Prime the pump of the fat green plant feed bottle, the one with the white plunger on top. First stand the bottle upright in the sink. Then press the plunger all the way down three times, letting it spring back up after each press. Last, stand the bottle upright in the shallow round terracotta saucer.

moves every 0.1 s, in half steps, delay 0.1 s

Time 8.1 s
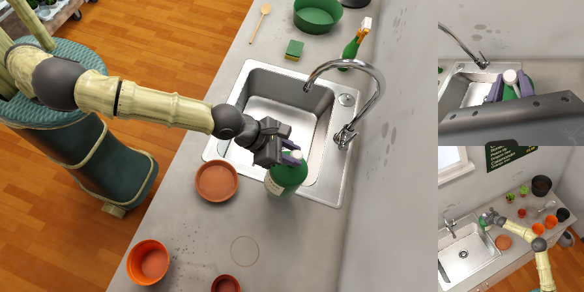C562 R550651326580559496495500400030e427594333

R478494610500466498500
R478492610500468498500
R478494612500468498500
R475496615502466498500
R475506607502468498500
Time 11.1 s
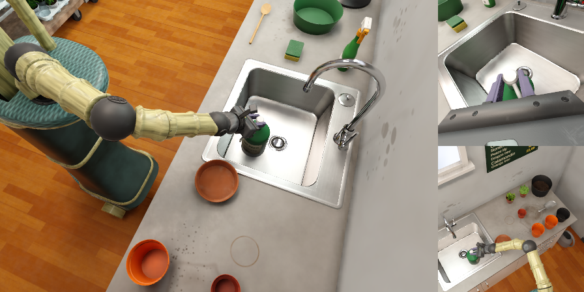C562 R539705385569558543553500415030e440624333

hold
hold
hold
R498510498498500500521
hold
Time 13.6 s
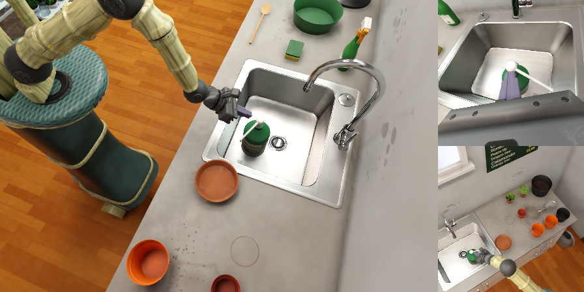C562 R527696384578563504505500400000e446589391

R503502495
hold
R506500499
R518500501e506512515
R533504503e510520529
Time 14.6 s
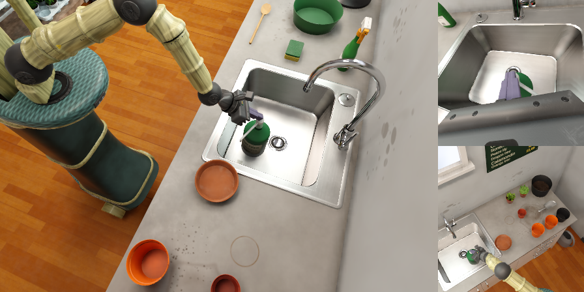C562 R538701384577563504505500400000e450598397

R498542500e515534506
R498546500e513532504
R498544498e510528502
Re510524499
hold
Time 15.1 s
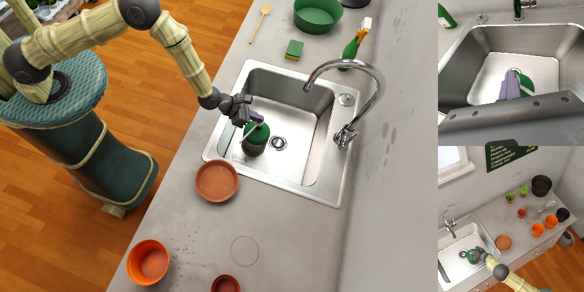C562 R539703384580559504505500400000e453603399

hold
hold
R494532499
R494516499
R496498501
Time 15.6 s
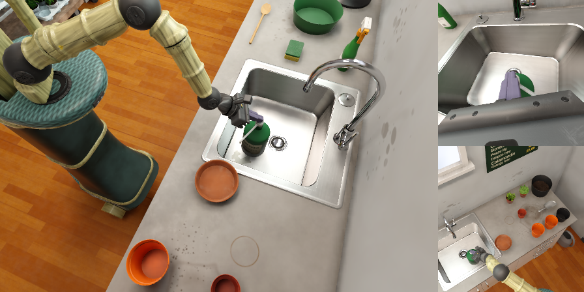C562 R539703384580560504505500400000e453603399

R496480501
R496476499
R498478498
R500494498
R500518500
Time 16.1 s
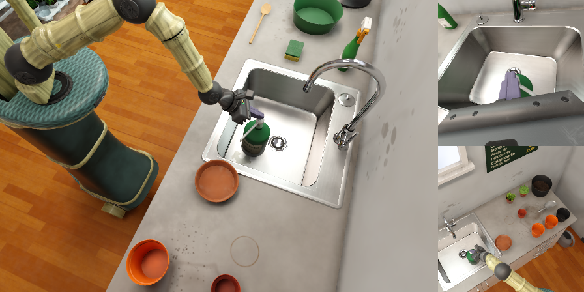C562 R539699384578563504505500400000e450597398

R500536500
R498540502
R496544501
R498548502
R498544500
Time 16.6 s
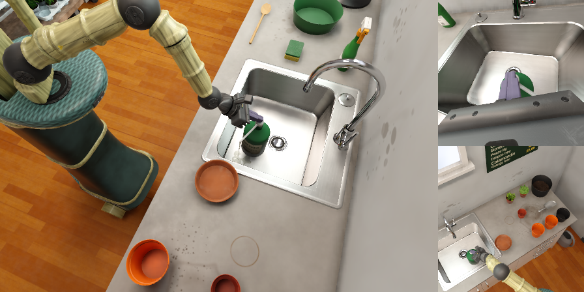C562 R539703384579561504505500400000e452602398

hold
R496544499
R496542499
R494530499
R494516499
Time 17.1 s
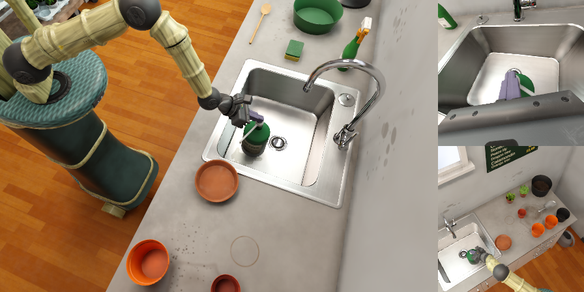C562 R539703384581559504505500400000e453603399

R496498499
R498480498
R498476498
R500478498
R500494500
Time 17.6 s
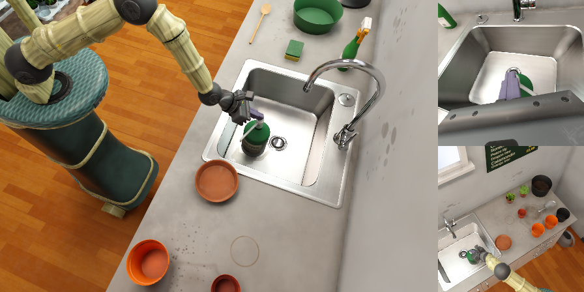C562 R539699384578563504505500400000e450598398

R498518500
R500536500
R498540502
R496544501
R499548496
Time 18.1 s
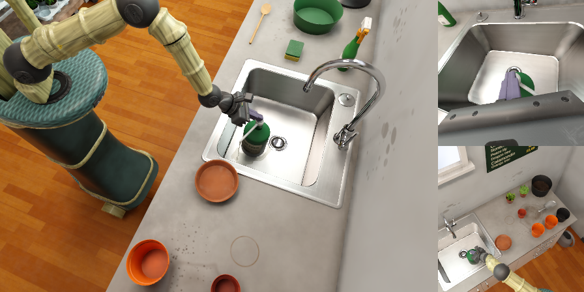C562 R538703385578562504505500400000e452601398

R499544494
hold
hold
hold
R494530501
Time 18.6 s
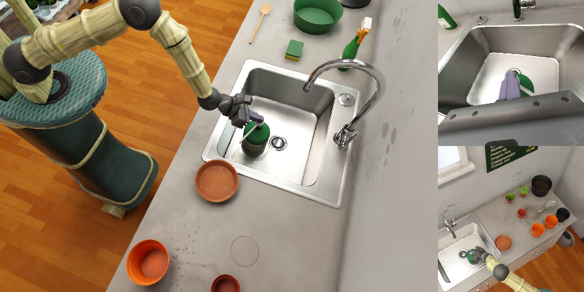C562 R539703384581559504505500400000e453604399

R494512501
R497490505499502508500
R494474503499508506540e486476528
R491478505499518504540e484488567
R489486510500528502540e483506604
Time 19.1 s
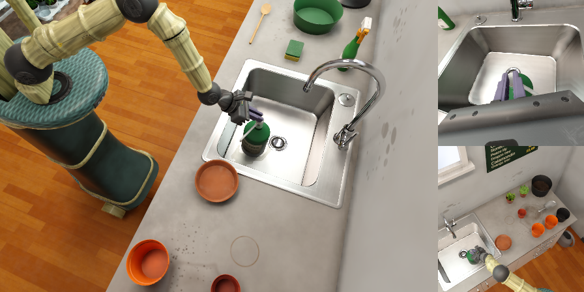C562 R538700384578562500500500400021e451599401

R486492512500534500520e478534639
R484494513500534498500e470556652
R484494513497536496500e464564639
R486494512497538496500e464560612
R486498512499536496500e465550588
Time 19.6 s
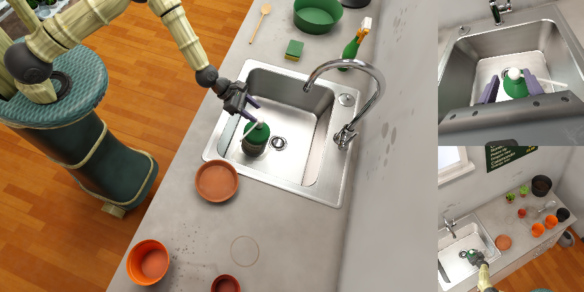C562 R534698386576562479473500404051e444609434

R484498515499534496500e468540567
R484498513497534496500e475528548
R485500510498530498500e481520533
R489500506500522498500
R490500501500514500500
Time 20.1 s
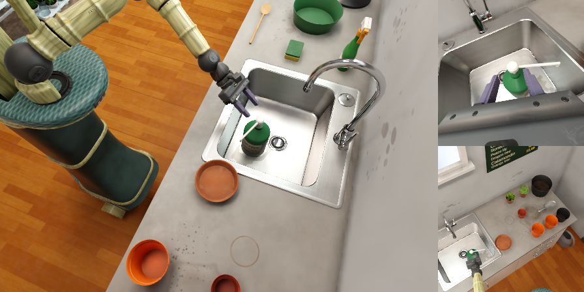C562 R531697390567559455445500417051e437618450

R496498501500508500500
R500500498
hold
hold
hold
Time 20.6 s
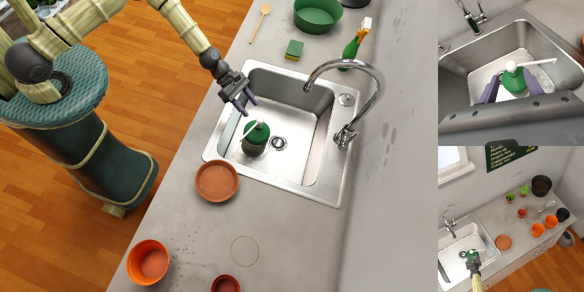C562 R530697390564559451439500421051e436619451

hold
R494498503
hold
R500498498
hold
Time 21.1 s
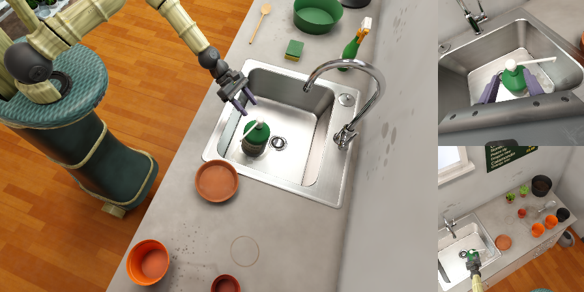C562 R529697390564559451439500421051e435619452

R500498498
hold
R500504500
R504516497
R509530493
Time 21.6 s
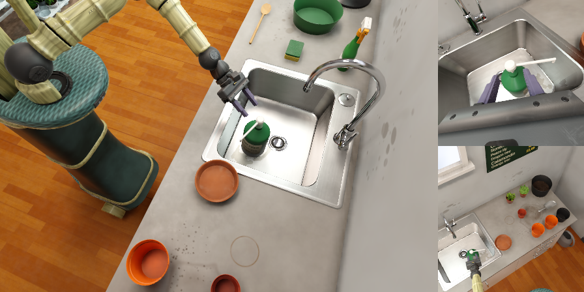C562 R529698390564559451439500421051e436619451

R518546485
R525556480
R525548476
R527536478500500500500
R528526482
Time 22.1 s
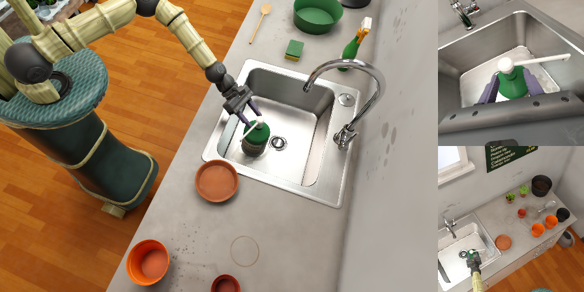C562 R535710384564559450438500421051e441630447

R522520485
R511510492
R504502497
hold
R500500500500500500460
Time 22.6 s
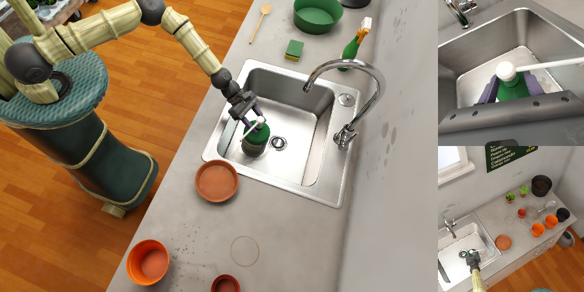C562 R539714382564559450439500421051e445634442

R498500498500500500460
R498500498500500500460
R498500500500500500490
R498500500502500500490
R500500500502500500490
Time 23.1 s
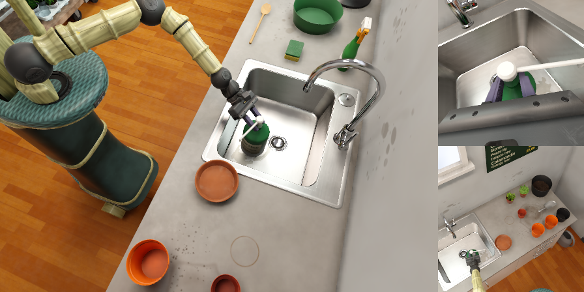C562 R539714382564559450439499421032e445635443

R499500496
hold
hold
hold
hold
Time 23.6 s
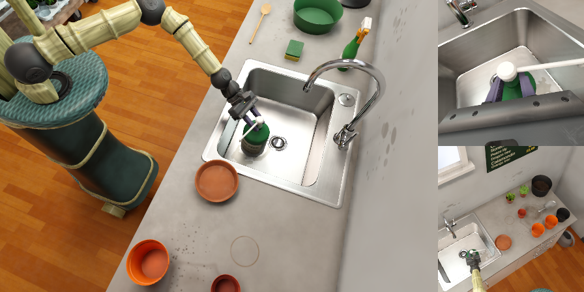C562 R539714382564559450439499421032e445634442

hold
R500484500
R500464500
R500430502
R498402502499500496500
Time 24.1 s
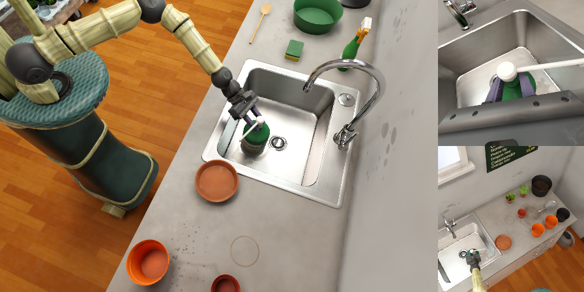C562 R539712381563560450439499421032e445631441

R497386505e485408492
R497382505e485398478
R498382502
R497386496
R492388489
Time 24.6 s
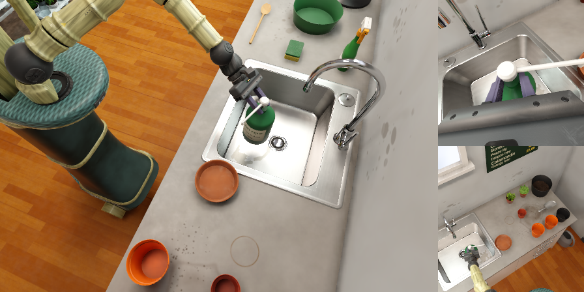C562 R539682382563560450439499421032e441605436

R485392480
R470404460500502498500
R457422440500504498500
R446446425498504498500
R441466418498504498500
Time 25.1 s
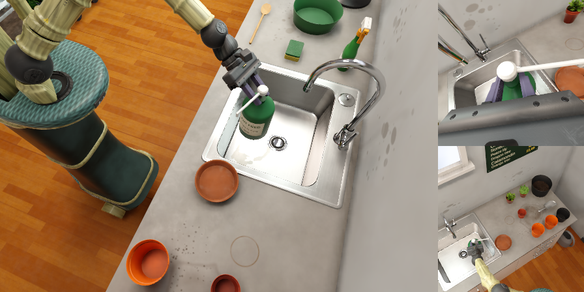C562 R533660374562560450438500422031e433583425

R437484416498504498500
R435492417500506498500
R435494415
R433492417498504498500
R433490413496506499500e513512494
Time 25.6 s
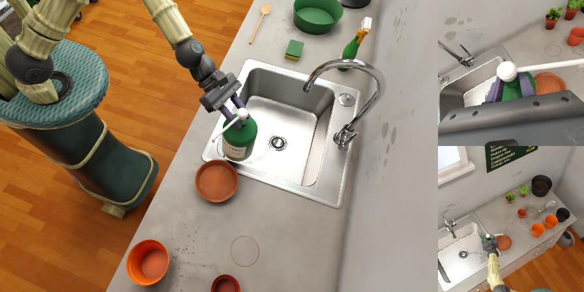C562 R516657349562560448435501424031e431581426

R437496414496506501500e515508482
R441502416498506500500e523514476
R445508427498506500500
R463516455
R483522482
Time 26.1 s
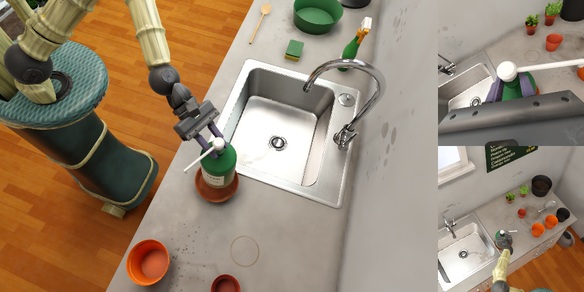C562 R500659327559559445432499427031e436585422

R494514499
hold
R496492503500500498500
hold
hold
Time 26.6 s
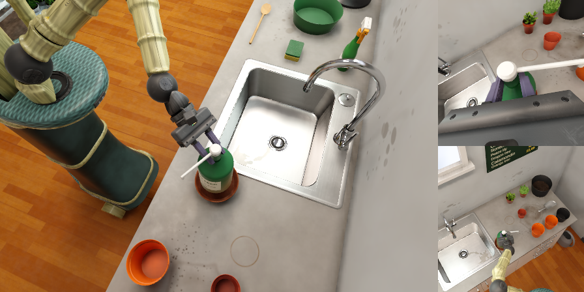C562 R499662326559559445432500427031e439589422

hold
hold
hold
R496490501500500498500
hold
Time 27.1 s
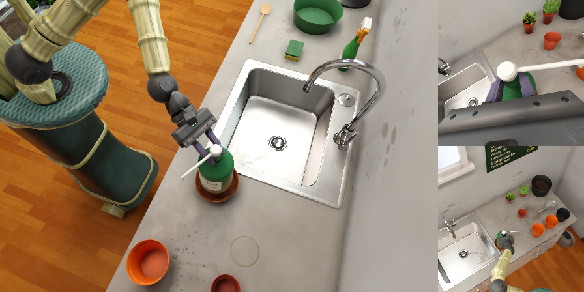C562 R499662326559559444431499427031e439589422

R498492502
hold
hold
R500506500
R501520496
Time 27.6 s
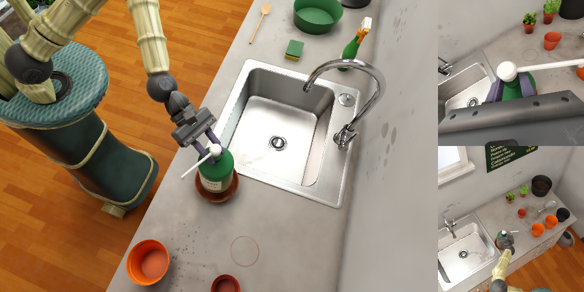C562 R500662326559559445432500427031e439589422

R501526496
R499522496
R498516498
R496510501
R496510503
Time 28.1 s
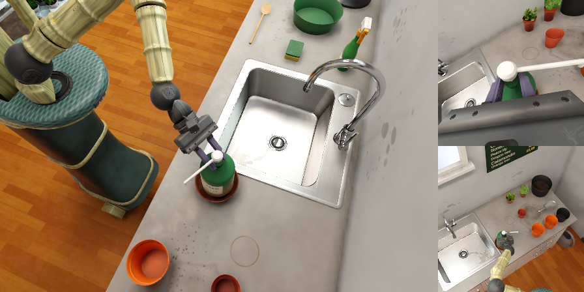C562 R501668324559559445431500427031e444596422

R497508507
hold
R499510506
R500514502503500504523
R500514502503498504500
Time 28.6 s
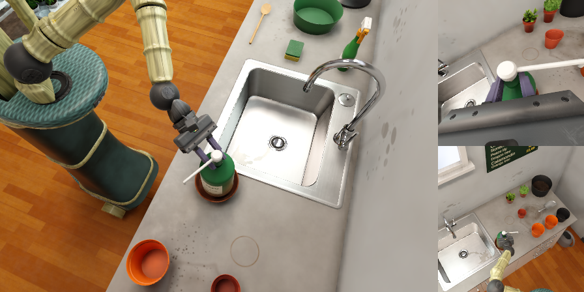C562 R500668325560557444431500427031e444597423

hold
R498502500
R496498501
R489490510
R481476519
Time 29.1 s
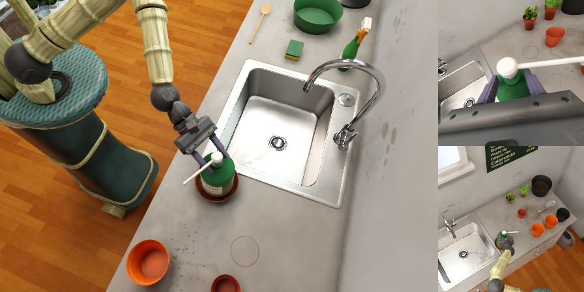C562 R500670325559559445432500427054e444597422

R466458531
R455442539
R457426541
R467414533
R472410528
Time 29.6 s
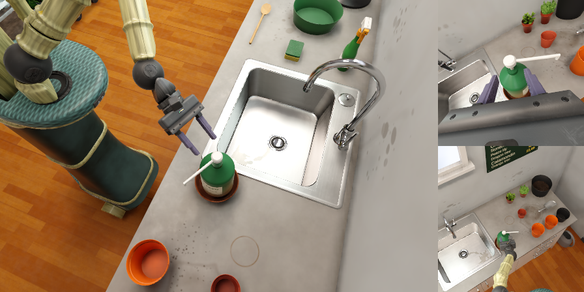C562 R491655334559559445432500427054e432584428

R473414524
R480434517
R489458510
R497480505
hold
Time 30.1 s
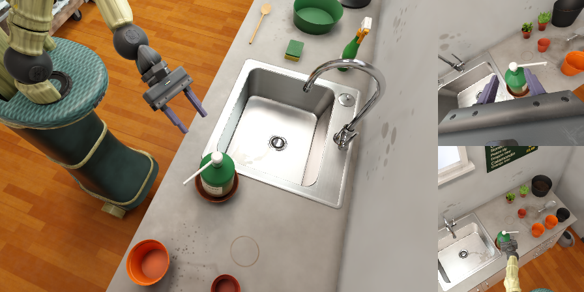C562 R486638339559559445432500427054e411563425

hold
R500500498500502500500
hold
hold
R496498503
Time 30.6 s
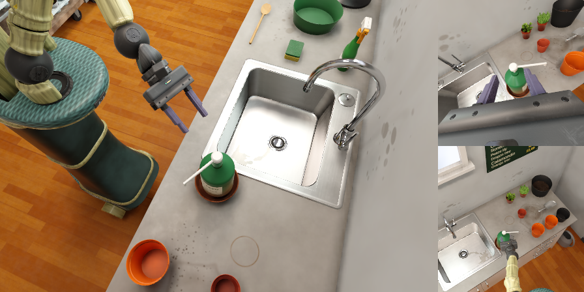C562 R486637338559559444431500427054e410562424

R496498503
R500500498
R501502496
R500500498
hold
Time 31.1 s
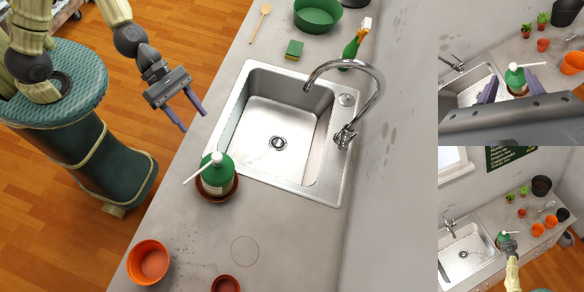C562 R486637339559559444431500427054e410562425

hold
hold
hold
hold
hold
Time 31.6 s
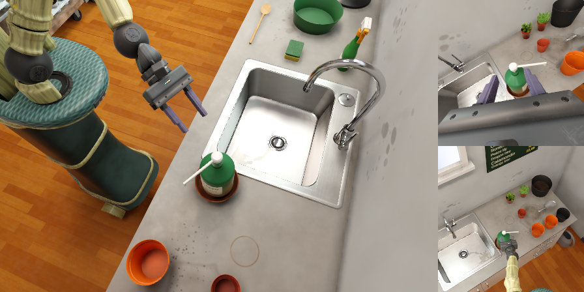C562 R486637339559559444431500427054e410562424

hold
R498498502
R503500504
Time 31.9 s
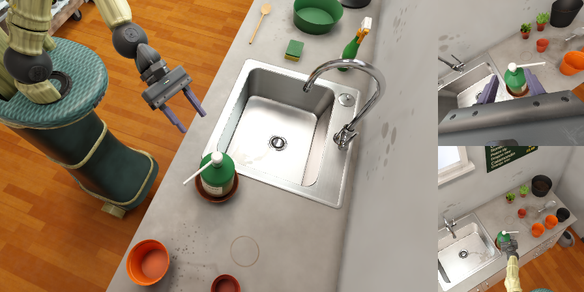C562 R485637338559559444431500427054e410562424

hold
hold
hold
R500500500
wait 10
R497498496500500500500
done
